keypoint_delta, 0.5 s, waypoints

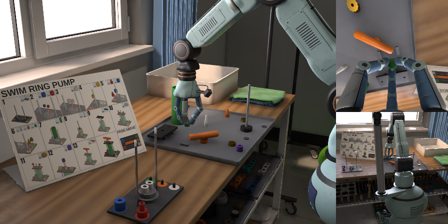R 67 476 1298, 1 100 -5, -96 0 -29, 15, tips 0 -15 146, 14 7 146, -14 9 146. Base. Camera 565, 0 32 95, 100 0 0

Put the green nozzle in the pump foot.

R452494381487500497516500504t500510495i487495493m512492493 B500500500
